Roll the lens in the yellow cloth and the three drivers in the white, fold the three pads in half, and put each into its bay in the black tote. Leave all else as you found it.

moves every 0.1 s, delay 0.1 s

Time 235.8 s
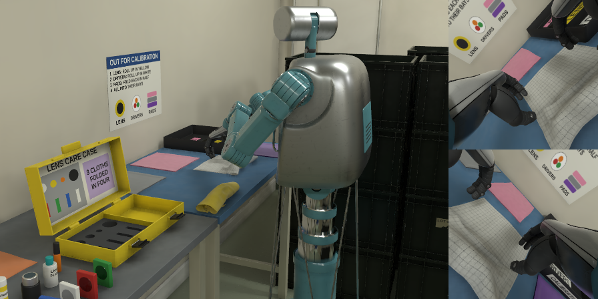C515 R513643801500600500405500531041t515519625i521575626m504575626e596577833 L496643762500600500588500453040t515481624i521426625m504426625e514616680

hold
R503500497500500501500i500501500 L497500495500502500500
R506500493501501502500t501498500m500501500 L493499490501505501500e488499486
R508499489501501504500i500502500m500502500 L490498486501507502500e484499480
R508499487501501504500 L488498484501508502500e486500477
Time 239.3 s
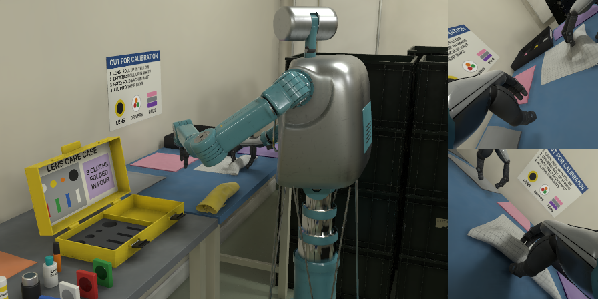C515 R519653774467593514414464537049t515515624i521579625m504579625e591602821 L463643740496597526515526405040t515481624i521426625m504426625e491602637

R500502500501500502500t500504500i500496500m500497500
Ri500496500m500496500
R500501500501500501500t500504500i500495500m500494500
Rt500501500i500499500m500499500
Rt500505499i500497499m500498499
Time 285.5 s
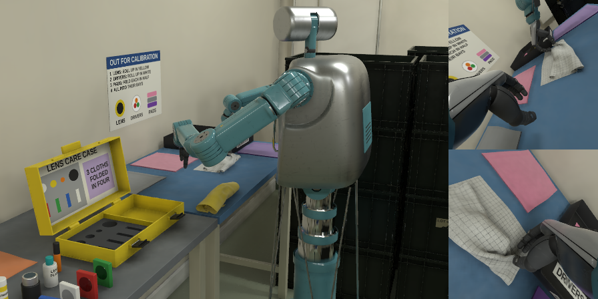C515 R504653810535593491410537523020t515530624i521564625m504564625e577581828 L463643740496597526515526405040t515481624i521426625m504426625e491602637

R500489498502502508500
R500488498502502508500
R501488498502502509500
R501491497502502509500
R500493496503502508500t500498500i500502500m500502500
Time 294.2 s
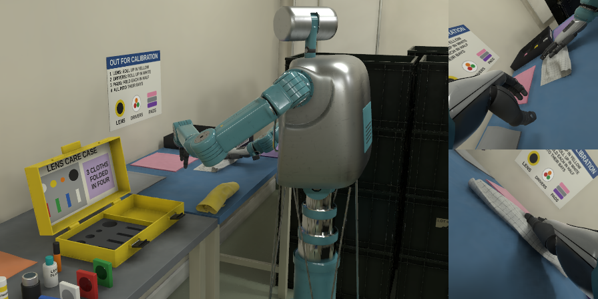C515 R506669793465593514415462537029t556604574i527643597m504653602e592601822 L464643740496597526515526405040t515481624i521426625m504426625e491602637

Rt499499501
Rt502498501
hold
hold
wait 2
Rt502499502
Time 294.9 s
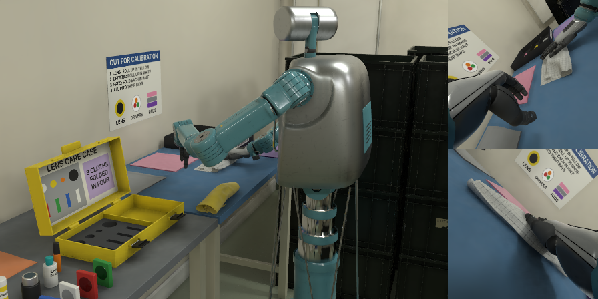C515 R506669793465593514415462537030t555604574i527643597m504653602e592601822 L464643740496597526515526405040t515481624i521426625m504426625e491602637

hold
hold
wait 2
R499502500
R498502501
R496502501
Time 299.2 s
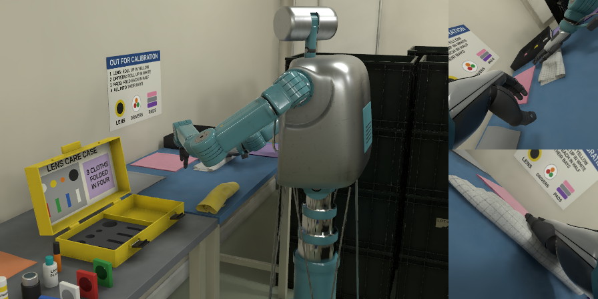C515 R495669797466593514415463537030t555604574i527643597m504653602e586601821 L464643740496597526515526405040t515481624i521426625m504426625e491602637

R499488500499500498500
R500487500499500498500
R501488500499500497500t500501499
R502488499499500497500
R502487498499500496500e497489506
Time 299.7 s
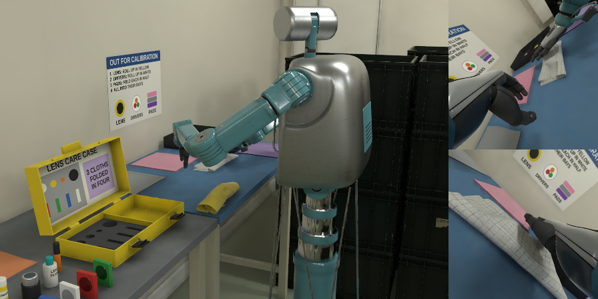C515 R495662797470595513413467537030t556604575i527643597m504653602e586597823 L464643740496597526515526405040t515481624i521426625m504426625e491602637

R504487497498500495500
R505487497498500495500
R506487496498500496500
R507487495498500496500
R506488496498500495500
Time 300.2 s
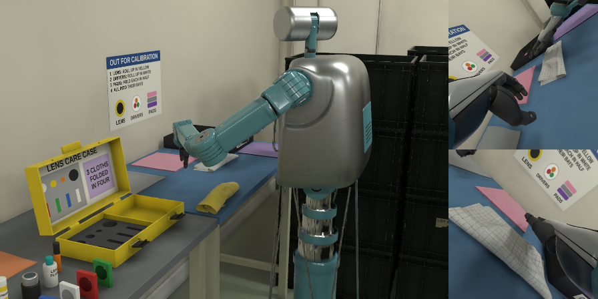C515 R498656795477597510411476538029t555604574i527643597m504653602e585592826 L464643740496597526515526405040t515481624i521426625m504426625e491602637

R506490496498500495500
R505492497
R504494497499500498500
hold
hold
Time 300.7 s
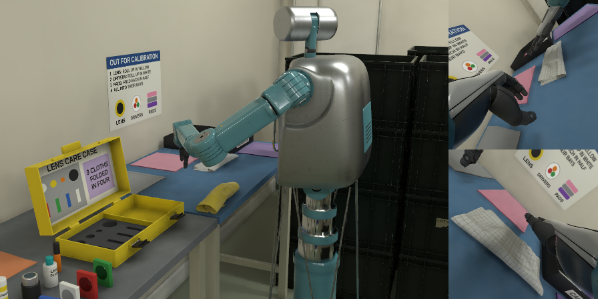C515 R501651793483598507410482539029t555604574i527643597m504653602e586589827 L464643740496597526515526405040t515481624i521426625m504426625e491602637

hold
R502503500501500501500
R504507499502500503500
R506510498502500505500
R507511498502500506500
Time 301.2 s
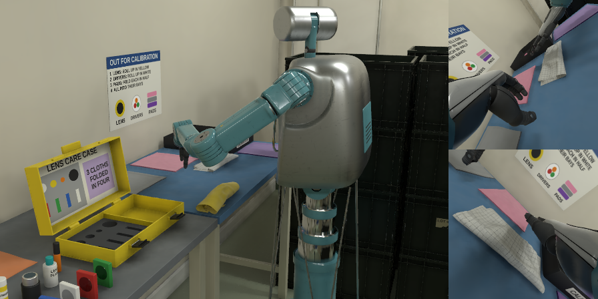C515 R502653793481598509410479538029t555604574i527643597m504653602e586590827 L463643740496597526515526405040t515481624i521426625m504426625e491602637

R508513497502500506500
R508513497502500506500
R507513498502500506500
R506513499502500505500e504507497
R505512498502500504500e502506497
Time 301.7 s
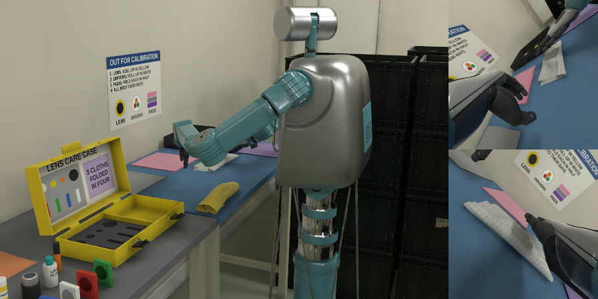C515 R506659792470595512413468537029t555604574i527643597m504653602e591595825 L464643740496597526515526405040t515481624i521426625m504426625e491602637

R504510498502500503500
R503510499
R502510500500500501500
R501508499
R501508499
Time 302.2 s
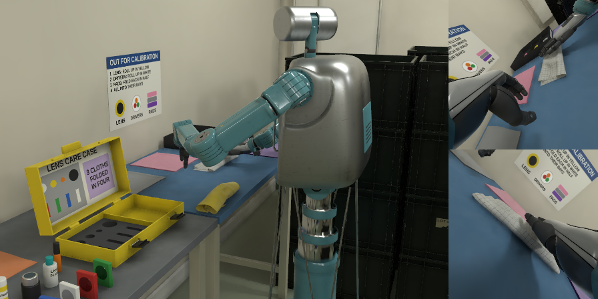C515 R507665792466593514415463537029t555604574i527643597m504653602e592598824 L463643740496597526515526405040t515481624i521426625m504426625e491602637

R501507500
R501506500501500501500
R501505500
R501504500
hold
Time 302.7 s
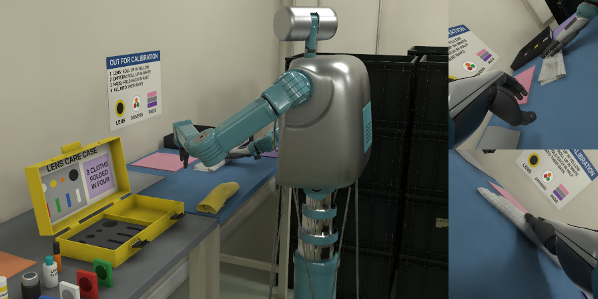C515 R508668792465593515415462536030t555604574i527644596m504653602e592600822 L464643740496597526515526405040t515481624i521426625m504426625e491602637

hold
Ri500499502
hold
Ri500498503
R498501500
R497501501
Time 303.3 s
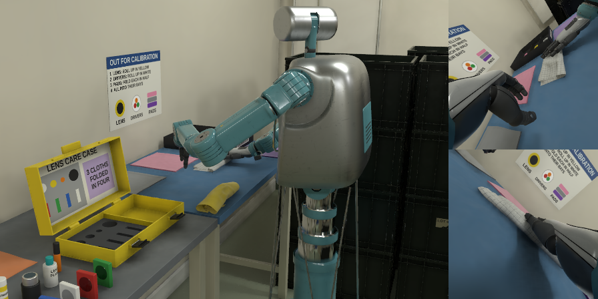C515 R508668792465592515415462536030t555604574i527645595m504653602e592601822 L464643740496597526515526405040t515481624i521426625m504426625e491602637

R496501502i500497504
R496501502
R495501502i500497504
R494501502i501498502
R494501503i501499501
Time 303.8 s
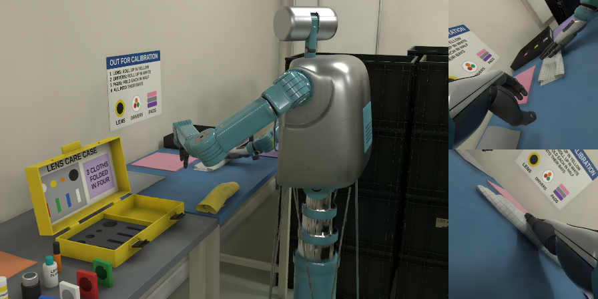C515 R505668793465592515415462536030t555604574i526644597m504653602e591601822 L464643740496597526515526405040t515481624i521426625m504426625e491602637

R494502503i501499500
R493502503i500497502
R493502503i501499500
R493502503i500497501
R493503503i501499499e493498500
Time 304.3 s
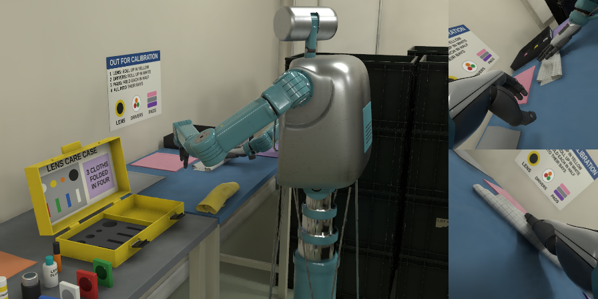C515 R502668794464592515415461536029t555604574i527642599m504653602e589601822 L464643740496597526515526405040t515481624i521426625m504426625e491602637

R492502504i501500497
R492501504i500502497
R492501503i500502499
R493501503t500499501i499502500
R494501503
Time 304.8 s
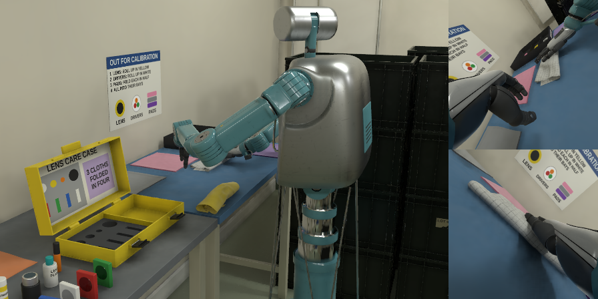C515 R498669796465593515415462536029t555604574i527643597m504653602e587601821 L464643740496597526515526405040t515481624i521426625m504426625e491602637

R494501503
R494501503
R494501503
R494501502
R495502502
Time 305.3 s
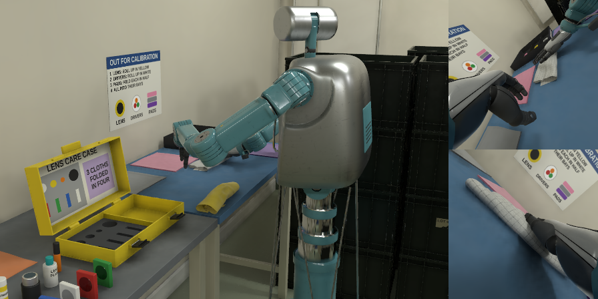C515 R495669797465592515415462536030t555604574i527644597m504653602e585601821 L464643740496597526515526405040t515481624i521426625m504426625e491602637

Rt500499502
R498502501
R498502501
Rt499500502
hold
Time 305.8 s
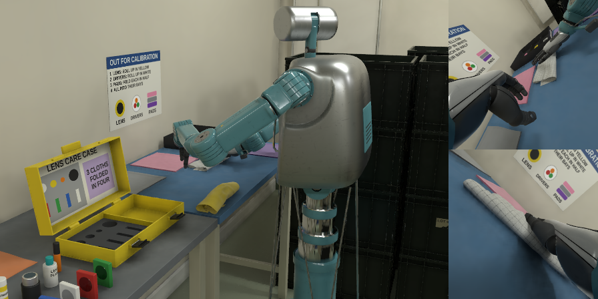C515 R494669797464592515415462536030t556604574i527644597m504653602e584601821 L464643740496597526515526405040t515481624i521426625m504426625e491602637

Rt499500501
Rt501499501
hold
hold
hold
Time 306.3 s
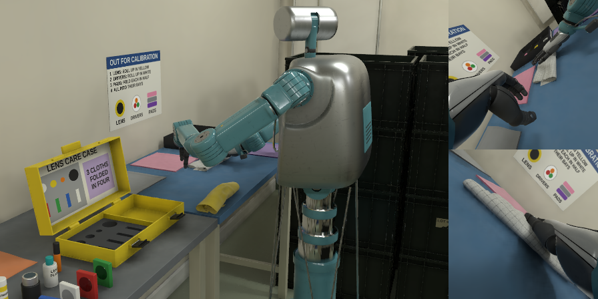C515 R494669797464592515415461536030t556604574i527644597m504653602e584601821 L464643740496597526515526405040t515481624i521426625m504426625e491602637

hold
R500499500500500498500
R501495500
R500492500499500497500
R500489500499500497500t499500500
R500487500499500497500t499501499
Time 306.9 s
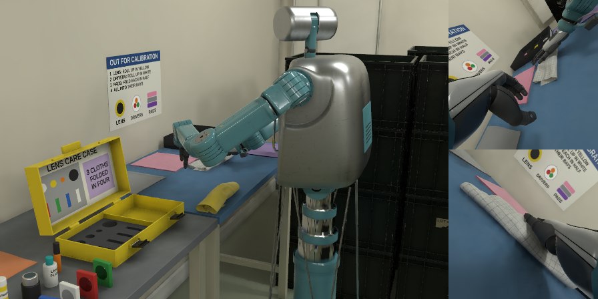C515 R494667797467593514414464537031t557603575i527644597m504653602e584599822 L463643740496597526515526405040t515481624i521426625m504426625e491602637

R500487499499500497500
R499487499499500497500e495490505
R498486499499500497500
R497486498498500495500
R496485497497500495500t501500500
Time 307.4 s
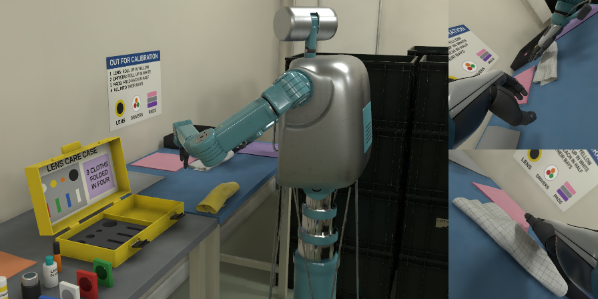C515 R494660797472595512412469537030t556604574i527644597m504653602e583595824 L464643740496597526515526405040t515481624i521426625m504426625e491602637

R495483496497500494500
R495483497498500494500
R494483496498500494500
R494484496497500494500t498501500
R494485495497500494500
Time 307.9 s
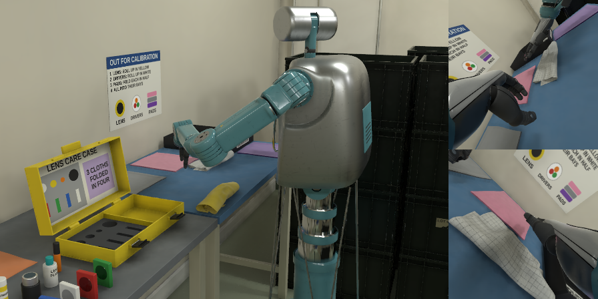C515 R492651795482598508410481538030t557603574i527644597m504653602e579589826 L463643740496597526515526405040t515481624i521426625m504426625e491602637

R494486496498500494500
R495487497498500495500t501500500
R495488497498500495500
R496491497498500496500e491491500
R497493498499500497500t499500500
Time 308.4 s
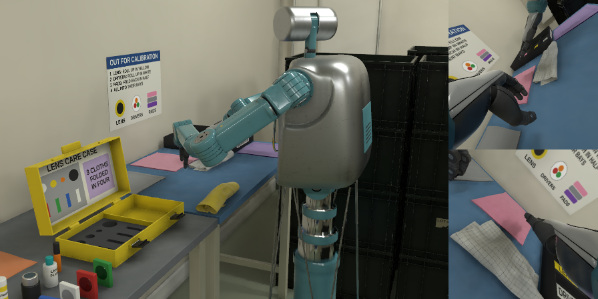C515 R489644793492600503408492539030t557604574i527644597m504653602e573585826 L464643740496597526515526405040t515481624i521426625m504426625e491602637

hold
hold
R500500500
Rt499501500
hold
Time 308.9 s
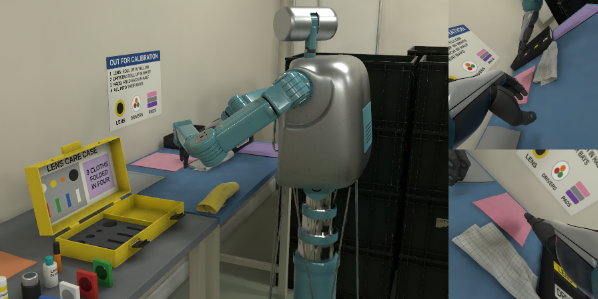C515 R488642792495600502408495539030t556604574i527644597m504653602e572583826 L464643740496597526515526405040t515481624i521426625m504426625e491602637

Rt509493504i499495505m500498502
Rt522468520i497484515m500487511
Rt514438538i496476520m500471519
Rt482415545i496470520m500466518
Rt447416532m500470512
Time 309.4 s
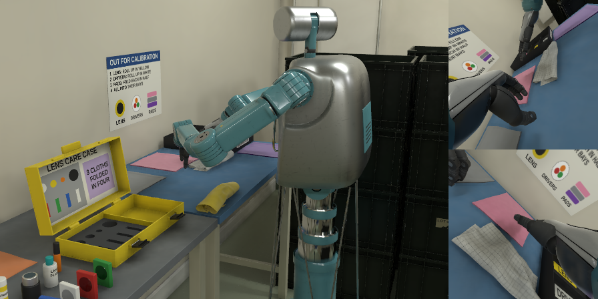C515 R488642792495600502408495539043t575576593i524629611m504639614e572583826 L463643740496597526515526405040t515481624i521426625m504426625e491602637

Rt450442513i499486507m500482505
Rt466470500m500489502
Rt486486497
Rt491494498
B501500500
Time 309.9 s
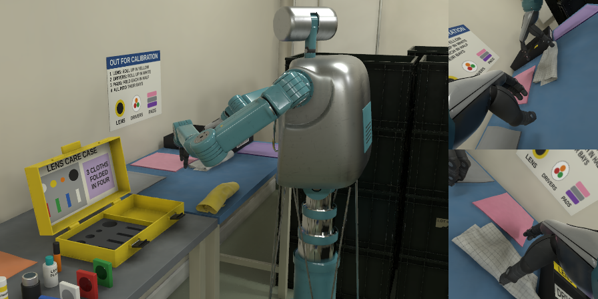C515 R488642792495600502408495539096t520491624i522606624m504607626e572583826 L463643740496597526515526405040t515481624i521426625m504426625e491602637

B509503499
B521507499
B528509498
B525508498
B513504499
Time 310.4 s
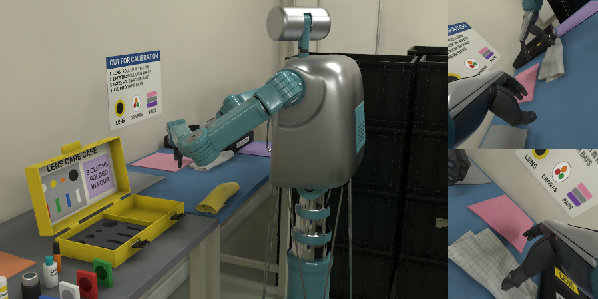C515 R481642793495600502408494539096t515488623i522606624m504606626e564583826 L455643741496597526515526405040t515481624i521426625m504426625e483602638

hold
hold
hold
hold
hold
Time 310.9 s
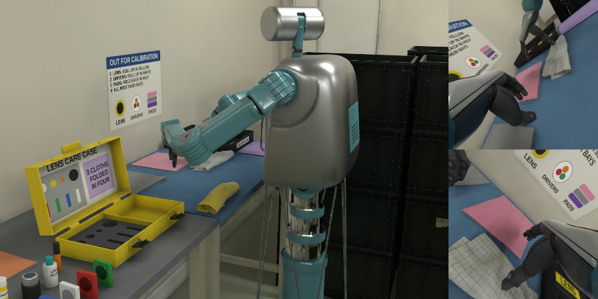C515 R478642794495600502408494539096t515488623i522606624m504606626e561583827 L452643742496597526515526405040t515481624i521426625m504426625e479602639

hold
R493500500
R486501500
R481501500
R479501501500500499500
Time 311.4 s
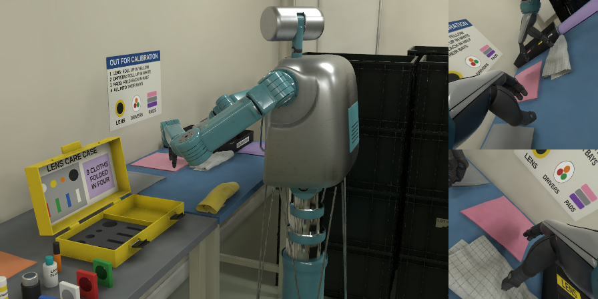C515 R475643794495600502408495539096t515488623i522606624m504606626e559584826 L452643742496597526515526405040t515481624i521426625m504426625e479602639

R477501500
R475501500
R475502500499500500500
R475503500
R474503500500500500500
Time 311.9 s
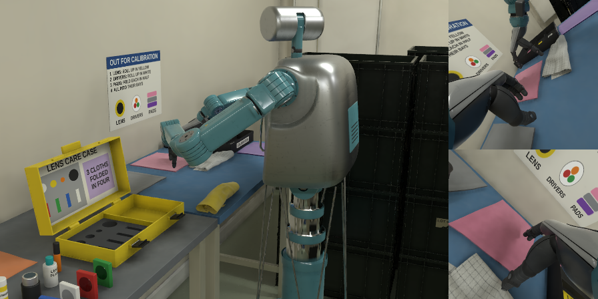C515 R462643794497600502408496539096t515488623i522606624m504606626e549585820 L452643742496597526515526405040t515481624i521426625m504426625e479602639

R474503500e480497486
R475503499500500500500
R477504499
R479504499500500500500
R481503499
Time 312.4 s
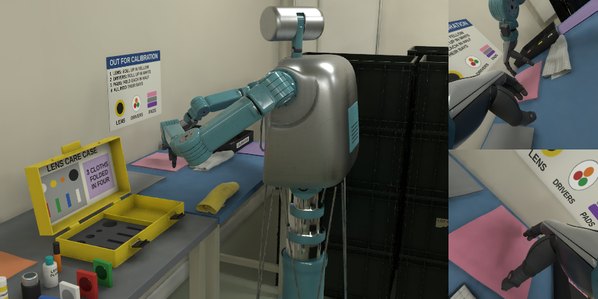C515 R449645794498600501408497540096t515488623i522606624m504606626e539584812 L452643742496597526515526405040t515481624i521426625m504426625e479602639

R485504499500500500500
R488504499
R490506499
R491507498500500500500
R493508498
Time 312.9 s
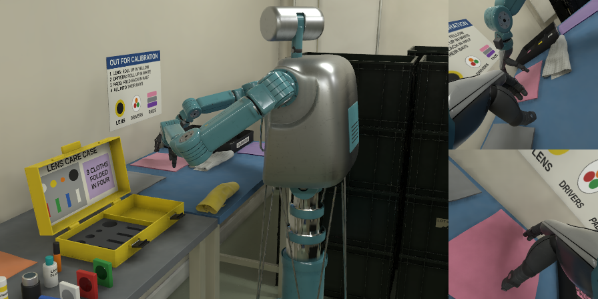C515 R441648793498600501408498539096t515488623i522606624m504606626e533585805 L452643742496597526515526405040t515481624i521426625m504426625e479602639

R494508498
R496508499500500500500
R497507499
R498506500
R499506500
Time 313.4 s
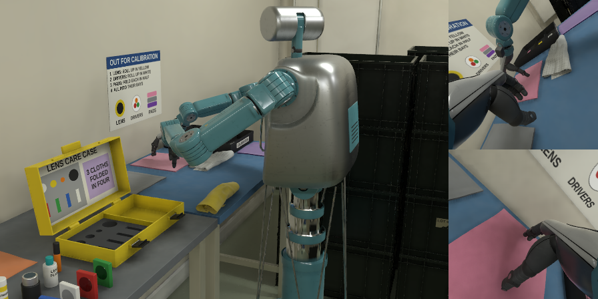C515 R438652792499600501408498539096t515488623i522606624m504606626e530587801 L452643742496597526515526405040t515481624i521426625m504426625e479602639

R500505500
R501504499
R500504500
R500504500
R500503500
